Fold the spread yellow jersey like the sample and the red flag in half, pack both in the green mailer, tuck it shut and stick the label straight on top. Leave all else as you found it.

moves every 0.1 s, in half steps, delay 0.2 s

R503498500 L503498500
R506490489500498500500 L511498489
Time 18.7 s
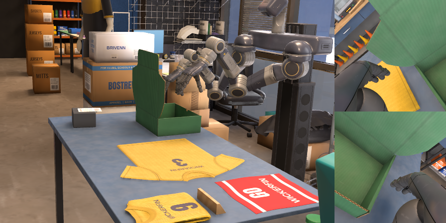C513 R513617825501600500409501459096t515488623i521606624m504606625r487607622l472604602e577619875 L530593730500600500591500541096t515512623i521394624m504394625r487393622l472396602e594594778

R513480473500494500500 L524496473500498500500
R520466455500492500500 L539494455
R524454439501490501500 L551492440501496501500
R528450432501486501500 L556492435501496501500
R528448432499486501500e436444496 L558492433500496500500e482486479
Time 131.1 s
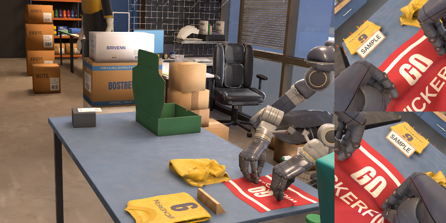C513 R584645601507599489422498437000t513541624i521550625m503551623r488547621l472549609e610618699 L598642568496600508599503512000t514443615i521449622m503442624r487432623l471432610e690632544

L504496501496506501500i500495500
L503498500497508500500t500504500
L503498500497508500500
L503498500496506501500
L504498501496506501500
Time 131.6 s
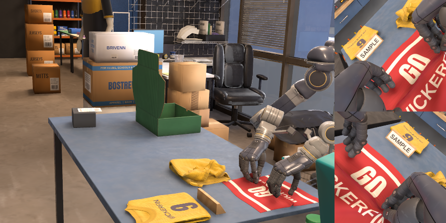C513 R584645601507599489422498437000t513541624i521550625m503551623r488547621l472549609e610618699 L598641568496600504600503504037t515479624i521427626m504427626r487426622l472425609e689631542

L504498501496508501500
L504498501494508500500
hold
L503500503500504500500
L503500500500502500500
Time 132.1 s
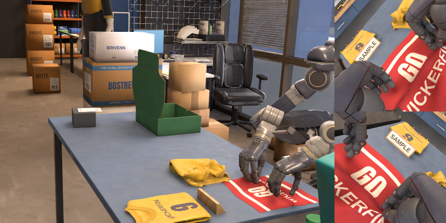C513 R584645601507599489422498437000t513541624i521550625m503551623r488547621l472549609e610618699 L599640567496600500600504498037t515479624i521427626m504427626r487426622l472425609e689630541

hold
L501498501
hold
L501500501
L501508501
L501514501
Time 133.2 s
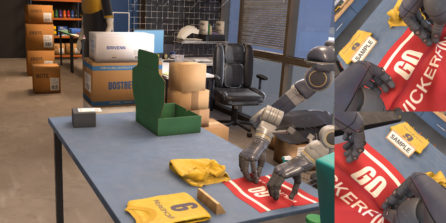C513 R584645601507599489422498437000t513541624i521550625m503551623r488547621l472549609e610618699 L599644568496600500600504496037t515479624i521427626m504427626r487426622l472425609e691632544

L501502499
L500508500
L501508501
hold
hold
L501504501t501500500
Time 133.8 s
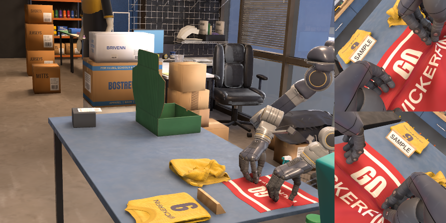C513 R584645601507599489422498437000t513541624i521550626m503551623r488547621l472549609e610618699 L599645568496600500600504496037t514479624i521427626m504427626r487426622l472425609e692632545

L500506500
hold
hold
L501508501
hold
L501506501
Lt502501501
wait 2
Lt501495500i500505500m500506500r500505500l501506500
L501504501500500500500
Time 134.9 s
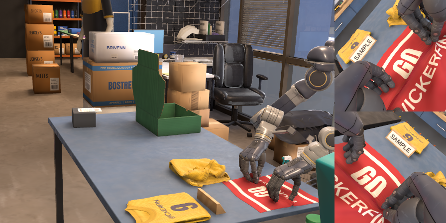C513 R584645601507599489422498437000t513541624i521550626m503551623r488547621l472549609e610618699 L599645568496600500600504496037t515479624i521427626m504427626r487426622l472425609e692632544

Li500506500m500506500r500505500l500506500
L500504500500500500500t500495500i500506500m500506500r500505500l500505500
Li500506500m500506500r500505500l500505500
Lt500496500i500506500m500506500r500505500l500505500
Lt500495500i500506500m500506500r500505500l500504500
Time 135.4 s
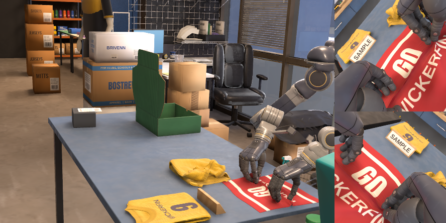C513 R584645601507599489422498437000t513541624i521550626m503551623r488547621l472549609e610618699 L599645568496600500600504496024t515474624i521435626m504436626r487433622l472433609e692632544

Lt500495500i500506500m500506500r500505500l500504500
Lt500495500i500506500m500506500r500505500l500504500
Lt500495500i500506500m500506500r500505500l500504500
Lt500494500i500507500m500507499r500505500l500504500
L501506501t500494500i499507499m500507499r500505500l500504500
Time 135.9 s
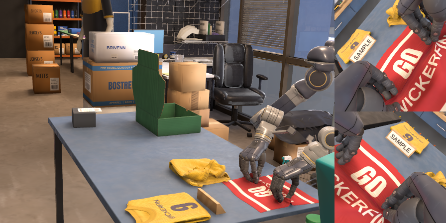C513 R584645601507599489422498437000t513541624i521550626m503551623r488547621l472549609e610618699 L599645568496600500600504496009t515468625i522444626m504445626r487442622l472440609e692632544

Lt500494500i499507498m500506499r500505500l500504500
Lt501493499r500505500l500504500
L501506499t501491497i500506498m500502499r500507500l500507500
Lt503476491i499514495m501506497
Lt505464482i498521490m501510494
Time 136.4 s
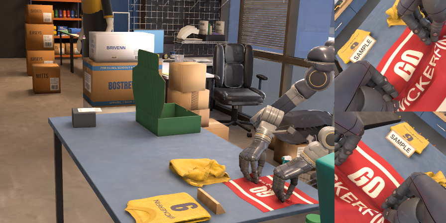C513 R584645601506599489422498437000t513541624i521550626m503551623r488547621l472549609e610618699 L599645568496600500600504496000t514465625i521449626m504451626r487448622l472446609e692632544

L500504500t506461479i496523489m501512494
R501500501 Lt506461479
Lt506462479i497523488m501512494
Lt506461479i497523488
hold
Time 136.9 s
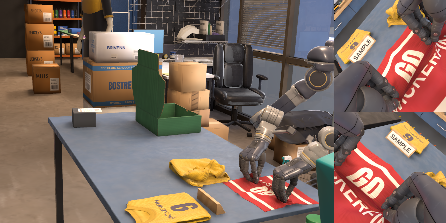C513 R584645601507599489422498437000t513541624i521550626m503551623r488547621l472549609e610618699 L599646568496600500600504496000t514462624i522450625m504452626r487453622l472451609e692632544

hold
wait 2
R501496501 L503498500501498499500
R501490501 L504494499
R503484500 L503486497500498500500m501512493
R503478500500498503500 L501480499
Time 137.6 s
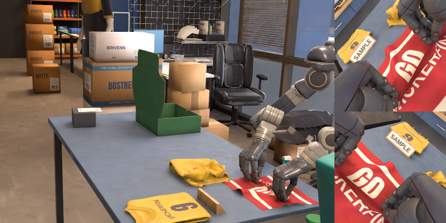C513 R584645601507599489422498437000t513541624i521550626m503551623r488547621l472549609e610618699 L599645568497600500600503497000t514461624i521449626m504452626r487453622l472451609e691632544

R501472501 L503476500501498501500
R501468501500500503500 L503472500501496501500
R503466500500500503500 L501470499
R503468500501498501500 L503470500501498499500
R501468501501498501500 L503470500503496500500
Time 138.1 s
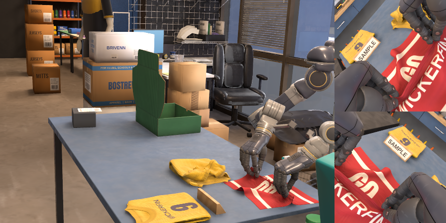C513 R584638601505599489423497436000t513541624i521550626m503551623r488547621l472549609e606615697 L599639568496600501600504500000t514461624i521449626m503452626r487453622l472451609e688630541

R501468501501498504500e479480496 L501470499501496501500
R503468500500496503500 L501472499501496501500
R503468500501496501500 L503472500
R501468501501496501500 L503470500503498500500
R501468501500496503500 L501470499503496500500
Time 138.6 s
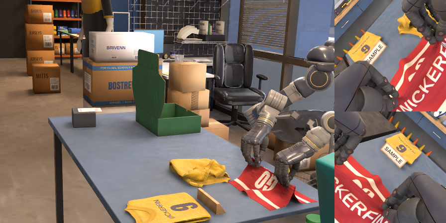C513 R584630601503599490424496435000t513541624i521550626m503551623r488547621l472549609e602611696 L599632568496600503600504503000t514461624i521449626m503452626r487453622l472451609e684628538

R501470501 L501474501501496501500
R503476500501498501500 L501478501501498501500
R501482501 L503484500
R501488501 L503490500
R503494500 L503494500500498500500
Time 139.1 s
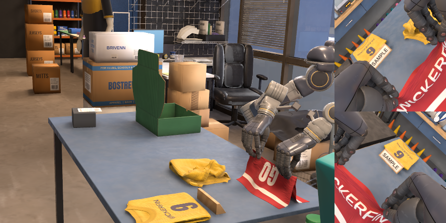C513 R584622601502600491426495432000t513541624i521550626m503551623r488547621l472549609e598607694 L599625568495600504600505506000t514461624i521449626m503452626r487453622l472451609e679625535

R501496501500500503500
hold
R501500501500500500500
hold
R501492501e497488503 L500492500e501488493
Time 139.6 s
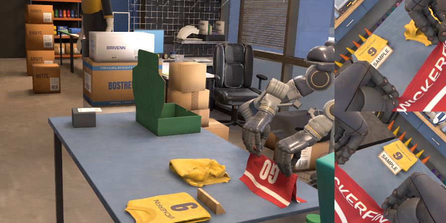C513 R584621601501600491427495432000t513541624i521550626m503551623r488547621l472549609e597606694 L599623568495600505600505507000t514461624i521449626m503452626r487453622l472451609e678624535

R501478501e496474501 L501478501e501476493
R501464501e497464500 L503464500e501466499
R503454500e497458497 L503454500e499458499
R503444500e494452494 L503446500e491452494
R501450501e497456497 L503452500e496456496
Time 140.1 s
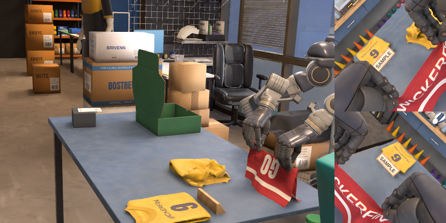C513 R584613601501600491427495432000t513541624i521550626m503551623r488547621l472549609e596599694 L599616568495600505600505507000t514461624i521449626m503452626r487453622l472451609e677616534

R501460501e500460500 L501458499e500460500
R501462501e501460501 L501462501e501460501
R501458501e500458500 L501460501e501458499
R501458501e500458500 L503458500e501458499
R503460500e500460500 L503458500e501460501
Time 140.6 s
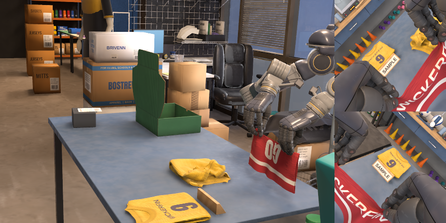C513 R584602601501600491427495432000t513541624i521550626m503551623r488547621l472549609e596589694 L599605568495600505600505506000t514461624i521449626m503452626r487453622l472451609e677607534

R501458501e500460500 L503458500e500460500
R501458501e500460500 L503460500e500460500
R501468501e503464503 L503468500e506464503
R503482500e507476504 L503480500e511476506
hold
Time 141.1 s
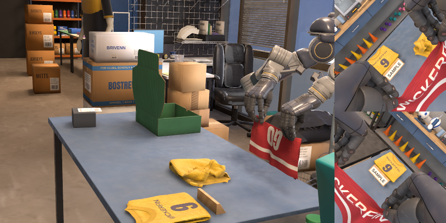C513 R584591601501600491427495432000t513541624i521550626m503551623r488547621l472549609e596578694 L599593568495600505600505507000t514461624i521449626m503452626r487453622l472451609e677595534

R501498501
hold
L500498500
hold
hold
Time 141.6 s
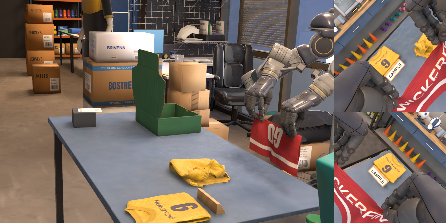C513 R584590601501600491427495432000t513541624i521550626m503551623r488547621l472549609e597575694 L599592568495600505600505507000t514461624i521449626m503452626r487453622l472451609e678592534

hold
hold
hold
hold
hold
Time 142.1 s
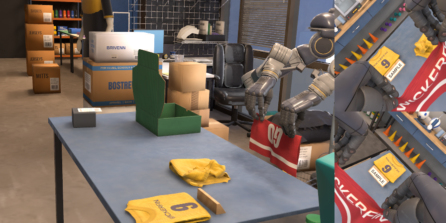C513 R584589601501600491427495432000t513541624i521550626m503551623r488547621l472549609e597575694 L599592568495600505600505507000t514461624i521449626m503452626r487453622l472451609e678592534

hold
hold
hold
hold
hold
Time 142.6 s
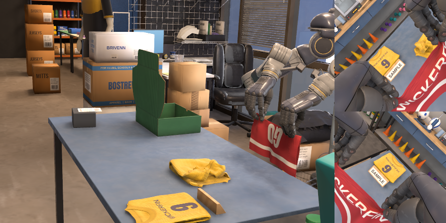C513 R584589601501600491427495432000t513541624i521550626m503551623r488547621l472549609e597574694 L599592568495600505600505507000t514461624i521449626m503452626r487453622l472451609e678592534

hold
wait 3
B500499500
B500496500
B499491500
B499485500
